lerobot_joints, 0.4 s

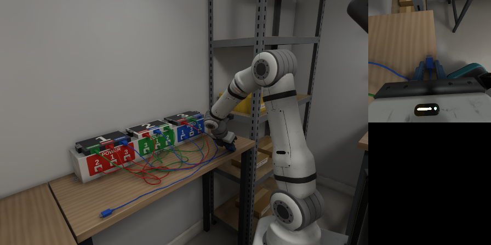R joints 34 12 122 -50 50 111, 353 -356 16, -22 -55 -80, -93 36 1, 27. Torso joints 309. Camera 94 611 481, 44 -84 -31, -89 -45 -5
{"j1.pos": 34.3, "j2.pos": 12.0, "j3.pos": 121.7, "j4.pos": -49.8, "j5.pos": 49.6, "j6.pos": 111.3, "grip.pos": 24, "t1.pos": 309.3}

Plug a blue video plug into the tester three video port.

{"j1.pos": 34.3, "j2.pos": 12.0, "j3.pos": 121.8, "j4.pos": -49.9, "j5.pos": 49.5, "j6.pos": 111.5, "grip.pos": 0, "t1.pos": 309.1}
